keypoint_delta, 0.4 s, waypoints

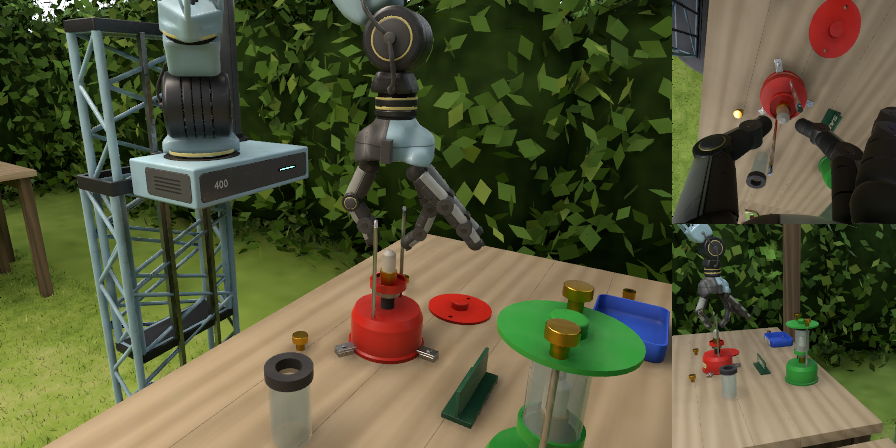R 85 236 682, 0 100 1, 95 0 -30, 31, tips 0 -28 176, 30 122 159, 0 26 178, -30 124 157. Camera 426, 0 31 95, 100 0 0

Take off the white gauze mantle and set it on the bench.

R499524500504499498496499502t500501500i500502498m500499500r500499500
